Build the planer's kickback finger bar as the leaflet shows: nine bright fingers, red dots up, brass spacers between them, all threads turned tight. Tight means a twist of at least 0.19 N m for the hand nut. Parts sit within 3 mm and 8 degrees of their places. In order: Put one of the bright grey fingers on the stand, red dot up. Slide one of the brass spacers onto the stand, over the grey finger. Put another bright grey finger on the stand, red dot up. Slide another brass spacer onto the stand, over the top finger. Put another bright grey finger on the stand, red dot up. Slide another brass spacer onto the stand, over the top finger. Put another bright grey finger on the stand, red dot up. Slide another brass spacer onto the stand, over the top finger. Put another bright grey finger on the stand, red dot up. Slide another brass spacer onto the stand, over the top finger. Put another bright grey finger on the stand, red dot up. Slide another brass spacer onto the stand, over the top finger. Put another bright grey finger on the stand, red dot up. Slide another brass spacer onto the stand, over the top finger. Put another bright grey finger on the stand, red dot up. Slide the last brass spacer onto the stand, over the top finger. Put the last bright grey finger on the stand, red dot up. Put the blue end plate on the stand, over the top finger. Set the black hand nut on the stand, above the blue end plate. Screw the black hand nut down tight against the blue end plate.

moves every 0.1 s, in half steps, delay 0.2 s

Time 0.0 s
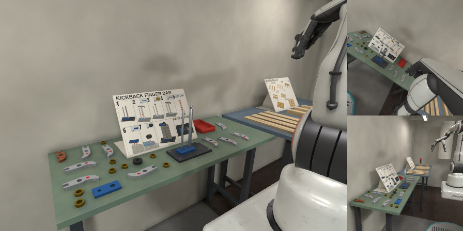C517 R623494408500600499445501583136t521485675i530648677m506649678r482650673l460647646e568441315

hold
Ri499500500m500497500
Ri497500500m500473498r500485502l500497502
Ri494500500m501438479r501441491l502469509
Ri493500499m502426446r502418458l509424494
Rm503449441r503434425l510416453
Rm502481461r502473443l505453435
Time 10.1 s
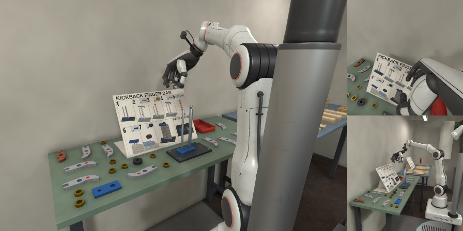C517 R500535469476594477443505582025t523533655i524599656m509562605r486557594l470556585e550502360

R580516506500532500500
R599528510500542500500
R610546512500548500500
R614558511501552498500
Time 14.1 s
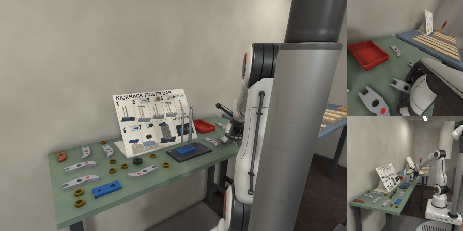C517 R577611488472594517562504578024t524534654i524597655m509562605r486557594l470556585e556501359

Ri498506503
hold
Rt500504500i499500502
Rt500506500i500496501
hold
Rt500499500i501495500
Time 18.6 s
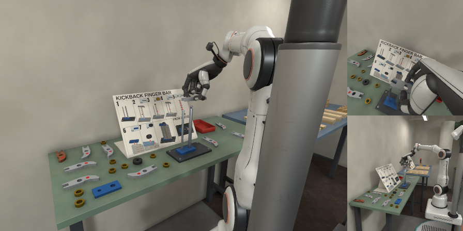C517 R523546455476594477442505582015t524541655i525590657m509564589r486561580l469559572e552500344

R501528498
R503526499
R503526499
R500528500
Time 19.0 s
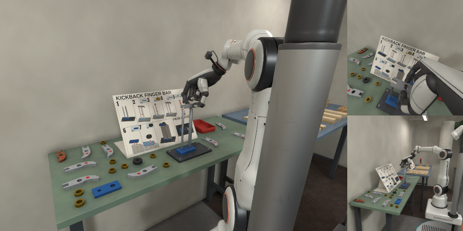C517 R522554454476594478442505582015t524541655i525590657m509564589r486561580l469559572e552500342

R501538498
R501560498
R502580501
R502596501
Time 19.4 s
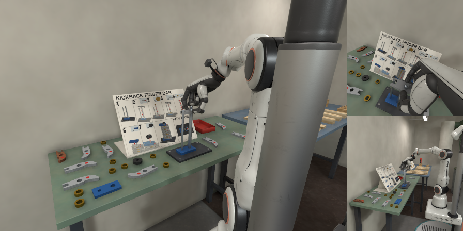C517 R522561454476594478442505582014t524541655i525590657m509564589r486561580l469559572e552500341

R502596501
R502598501
R500598500
R502588501
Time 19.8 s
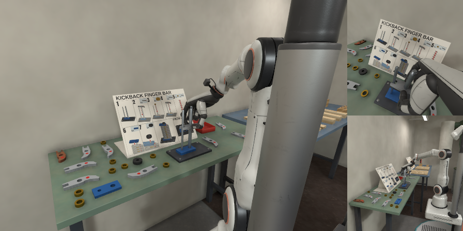C517 R522580454476594477442505581015t524541655i525590657m509564589r486561580l469559572e552500344

R502574501
R502552501
R502532501
R502512501
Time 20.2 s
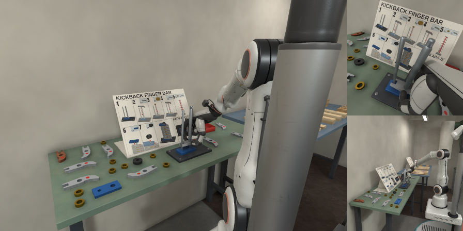C517 R522600454476594477442505581015t524541655i525590657m509564589r486561580l469559572e552500350

hold
hold
Rt500510497i501490495
R502504501t500500501i500499500
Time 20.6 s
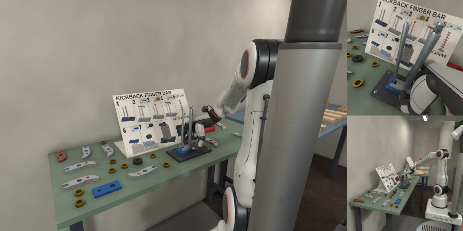C517 R522604454476595478442504582015t525540655i525589657m509564589r486561580l469559572e553500351

R504502501t500499500i500501500
Rt500499499i500502500
R504500501t499498499i500503500
R504496501t499498500
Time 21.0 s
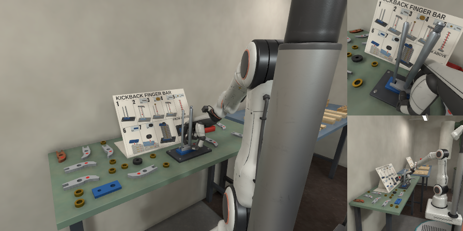C517 R523604454476595478442504582017t525538656i525590656m509564589r486561580l469559572e553500351

R504474501t499495500i499507500m500498506r500497504l501498504
R504446501t499498500m500499508r500496505l500498504
R504408501i499503500m500500508r500498508l501497505
R502382501t499502500m500500509r500499505l501499507
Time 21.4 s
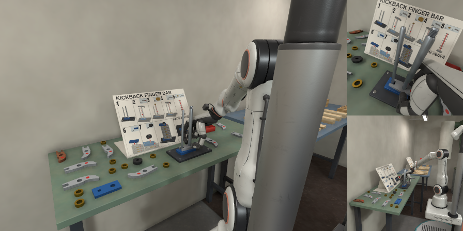C517 R523600455476595478442504582023t524534655i525596656m509562593r486559582l469558575e553500350

R501368498t500501500m500499507l501499505
R499364497m500499505r500500503l500500505
R499356497r500500503
R499358497r500500503
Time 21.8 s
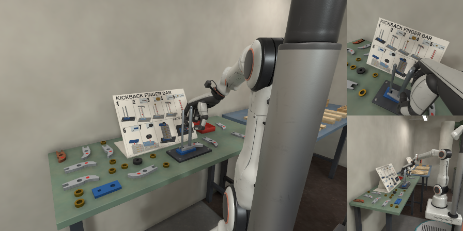C517 R524575455476595479443504582023t523535655i524597656m509562603r486557589l470555582e552500343

R489364496497506501500m500500501r500500503l501500501
R473370492497516501500
R454398486498530499500
R443434482500542500500
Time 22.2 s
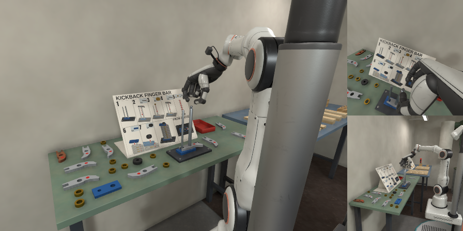C517 R522545455475595480446504584022t524535655i524597656m509562605r486557593l470555585e552500341

R439452481499546502500
R441462481499546502500
R445470483500544500500
R452476481500544500500
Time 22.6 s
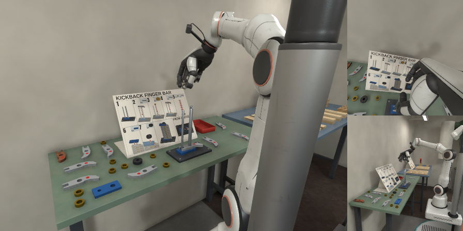C517 R510531452470595487475505597022t524535655i524597656m509562605r486557594l470555585e553501332

R456482480500544500500
R458490480502544501500
R459500479500548500500
R459508477497554501500
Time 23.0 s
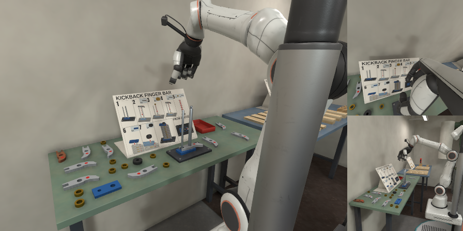C517 R499526448468595498509505599022t524535655i524597656m509562605r486557594l470555585e558502327

R462522473497560501500
R467536471498566499500
R473558466498574499500
R478584464496580499500
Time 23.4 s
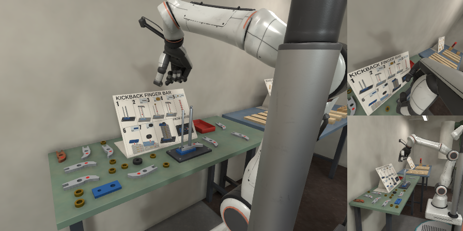C517 R491529443470594513550504587022t524535655i524597656m509562605r486557594l470555585e563502330

R489606463494580500500
R498622461494580500500
R504628461492580499500
R506634460492584499500
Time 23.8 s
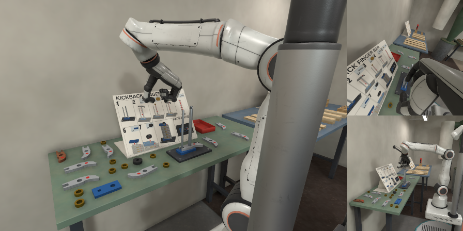C517 R488547436481594529590505543022t524535655i524597656m509562605r486557594l470555585e558500339

R506632462494582500500
R508632463494578500500
R507626471494562500500
R507620479494544500500
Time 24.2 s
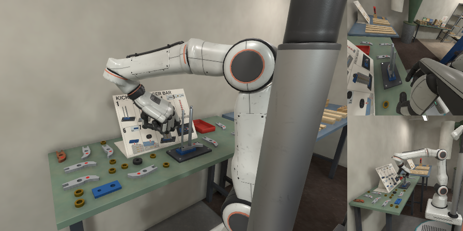C517 R490575428500594534598506484022t524535655i524597656m509562605r486557594l470555585e543500349

R504594487493524502500
R504562493
R503530497
hold
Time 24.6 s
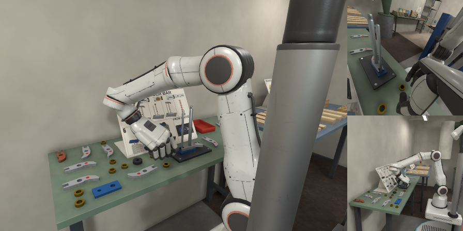C517 R491597425510594532590505457022t524535655i524597656m509562605r486557594l470555585e533503357

R503500499497500501500
hold
R504502499
R519514500
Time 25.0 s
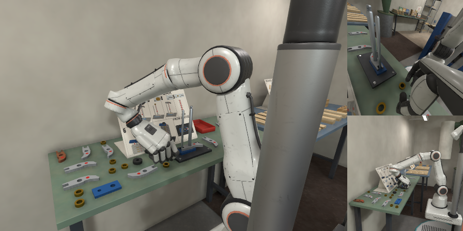C517 R491600424509595530590505457022t524535655i524597656m509562605r486557594l470555585e532503358

R534530500
R530542499
R515544499
R504534499
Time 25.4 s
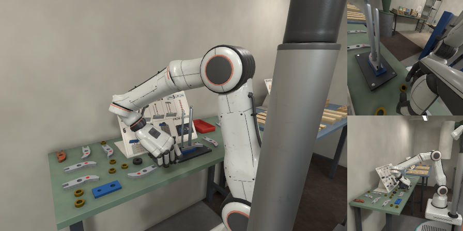C517 R496605424509595530590505457022t524535655i524597656m509562605r486557594l470555585e533503358

R503524499
hold
R500512500
Ri499502503
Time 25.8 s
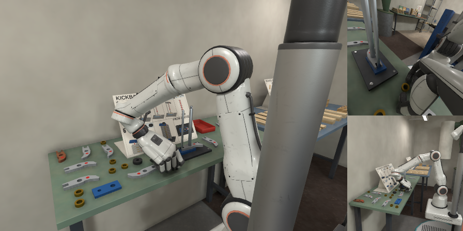C517 R497610424509595530590505457022t524535655i525596654m509562605r486557594l470555585e532503359

Ri498502503
R500510500t499501500i498503504
R500508500
R500506500i498503504
R500506500i498504504
Ri498504504
Ri498504504
Ri498505505
Rt501503500i499500503
Rt501505500i500496501
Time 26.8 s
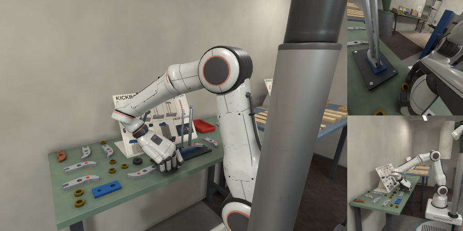C517 R497610424509595530590504457021t523536654i524596655m509562605r486557594l470555585e532504359

R500508500t501505500
Ri500496501
Rt500502500i500497501
Rt500502500i500497501
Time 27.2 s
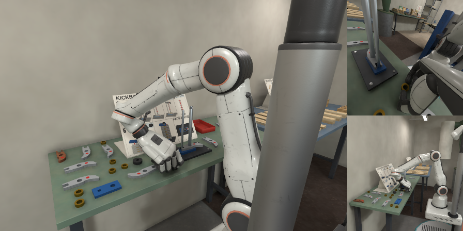C517 R497610424509595529590504457014t524541655i524593655m509561605r486557594l470555585e532504359

Rt500502500i500497501
Rt500503500i500497501
Rt500498500i500497501
Rt500501499i500499500l500500499
Rt501508497i501494498m500500496r500500496l500501497
Rt501514494i502489495l501500496
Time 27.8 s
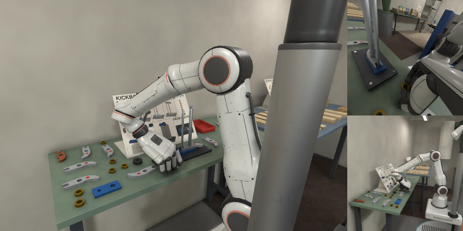C517 R497610424509595529590505457010t524543655i525589655m509561605r486557594l470555585e532503359

R499502502t501514494i502488495m500500495r500500496l501501496
R499490502i502487495m500500495r500500496l501501496
R500474500t501513495m500500496r500500496
R499446502502498501500t501511496i502488495m500500496r500501496l500501497
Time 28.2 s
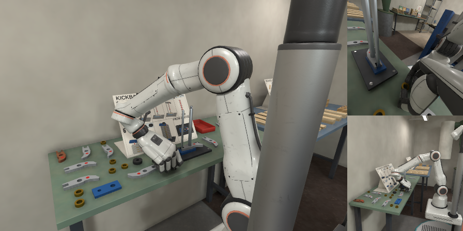C517 R497610424509595529590505457008t525546653i525589655m509561601r486557589l470556581e532504359

R496422505502492501500t500507498i501492498m500500496r500501496l500501497
R484402518500474500500t501508497i502492497m500500496r500501496l500501497
R471384531500456500500t501510496i502490495m500500496r499501496l500501497
R460380540500444500500t501511495i502488494m500501497l500501497
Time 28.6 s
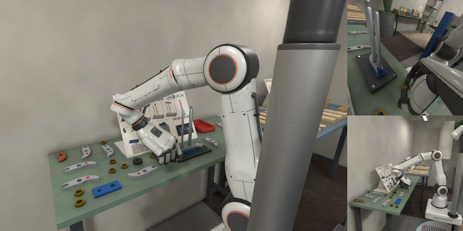C517 R496602424508595530591505458008t525545654i525588655m509562596r486558585l470558577e536502356

R455378549503434499500t501513495i502487494m500501497r499502498l500501498
R452378552504430499500m500502498
R457380551504428499500t502515494i503485493r500502499
R469382553504424501500
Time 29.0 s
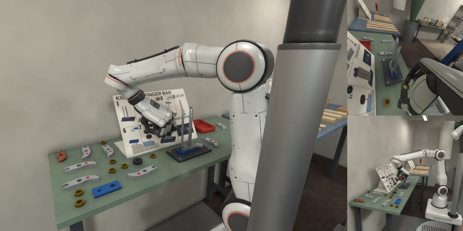C517 R487574433495595530600506499008t525545654i525588656m509563590r486559580l469559573e541501351

R483386553504418501500
R507400550504416501500
R532420544504418501500
R556444536505426504500
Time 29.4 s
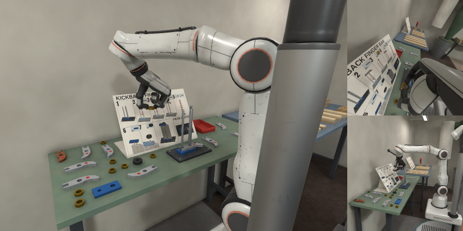C517 R479550444480596522585506553009t525545654i526588656m509564589r486561579l469559572e548500346

R569464528505434504500
R575482522505442504500
R579492516505450504500
R580502513506458502500
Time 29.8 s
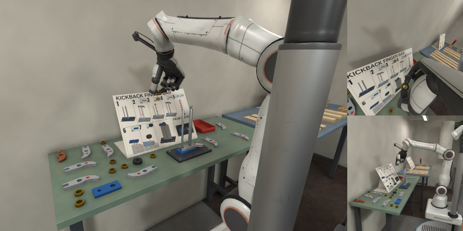C517 R488538451471595506542507590009t525545654i526588656m509564589r486561579l469559572e558500335

R582508511504462501500
R581512509502464501500
R579514508503466499500
R575514507504470499500
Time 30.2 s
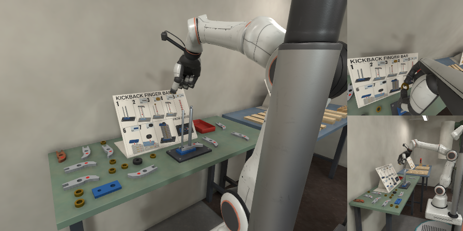C517 R504538454469595496509507599009t525545654i526588656m509564589r486561579l469559572e557502327

R571514508502470501500
R559512506500476500500
R541508504501484498500
R521504500501492498500
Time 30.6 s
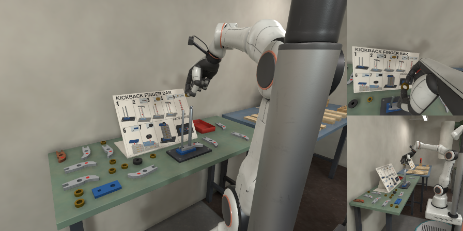C517 R521541455470595490484505599009t525545654i526588656m509564589r486561579l469559572e552501328

hold
Rt501513495i502486493
Rt500509497i501490496m500500499r500501499
R500500500498498499500t500506498i501493497
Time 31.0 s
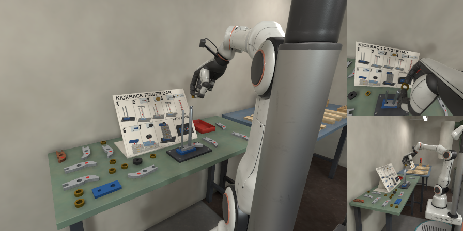C517 R526543456471595488476505597009t525545654i526588656m509564589r486561579l469559572e551501331

hold
R502498501500500500500
Rm500500501
hold
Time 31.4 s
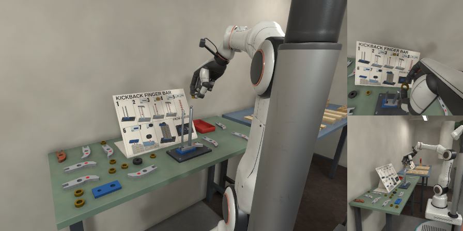C517 R526543456471595487475506597009t525545655i525588656m509564588r486561579l469559572e551501332

R498502499
R490512497
R482526492
R483534493
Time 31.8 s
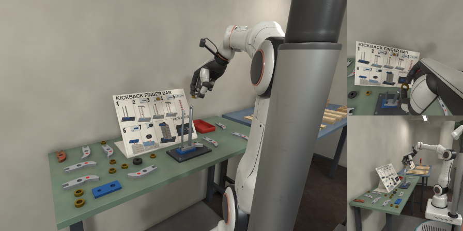C517 R526543456471595487475505597009t525545655i525588656m509564589r486561579l469559572e551501331

R490536497502500501500
R498534499
R501530498i501492496r499500500
R503526499t500506498i501493496
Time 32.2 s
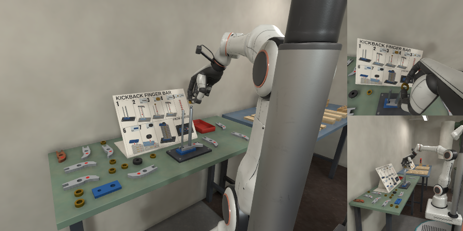C517 R523549455471595488475505597009t525545655i525588656m509564589r486561579l469559572e551501329

R502524501i501493497
R500528500
R500534500
R500550500
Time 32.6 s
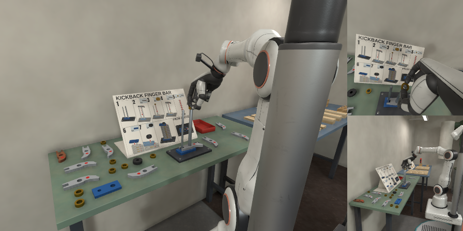C517 R523556455471595488475505597009t525545655i525588656m509564589r485561579l469559572e551501328

R500570500
R500588500t501508497i502492496
R502594501t501510497i502490495
R502596501t501511496i502489494
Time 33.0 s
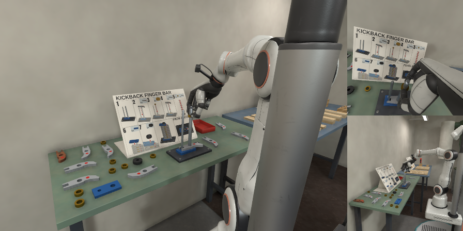C517 R523567455471595488475505597009t525545655i525588656m509564589r485561579l469559572e551501329

R500598500t501513495i502487494
R500588500t501514494i502486493
R503572499t501515494
R503554499i503486493
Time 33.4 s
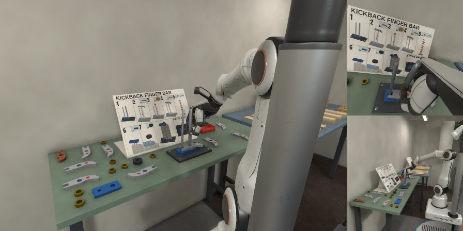C517 R523588455471595487475505597009t525545655i525587656m509564589r485561579l469559572e551501332

R500536500
R500516500
Rt501513495i502487493
R500504500t500515494i502485492
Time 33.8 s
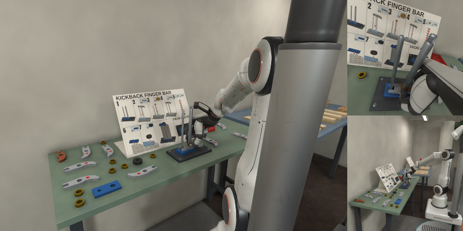C517 R523601455471595488475505597009t525545655i526587656m509564589r485561579l469559572e552500336

hold
Rt500513495i502488494
Rt500505499i501495498
R502502501t500499500i501500500
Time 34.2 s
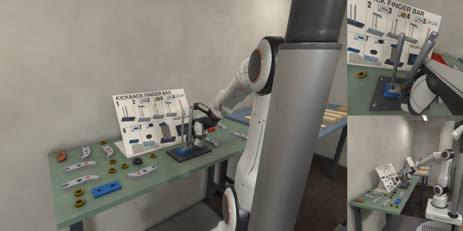C517 R523601455471595488475505597009t525545655i525587656m509564589r485561579l469559572e552500336

Ri500501500
R502500501t500498500i500502500
Rt499498500i499503500
R504496501t499495501i499505500m500500501r500500501l500500501
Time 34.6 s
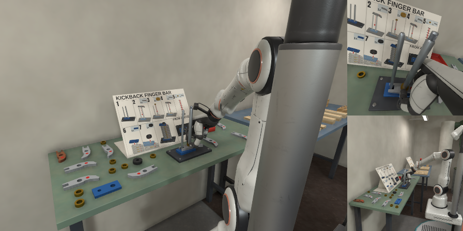C517 R523601455471595488475505597011t526543655i526588656m509564589r485561579l469559572e552500336

R506478500t498491500i498509500m500499507r500499502l500499502
R506456500m500497510r500497509l501497507
R504424499i499505500m500498511r500498506l501498504
R500398500m500500508r501496506l501498507
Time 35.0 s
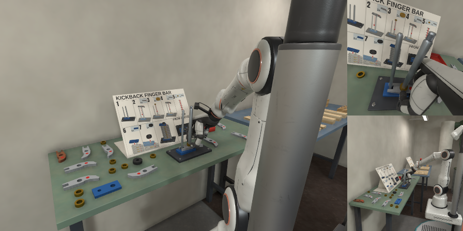C517 R524599455471595488475505597020t525538655i524594656m509563592r485560580l468559573e551500336

R500378500m500501505r501498505l501499506
R501374498
R501368498t500501500m500500502
R500368500m500500501r499501502l501500501
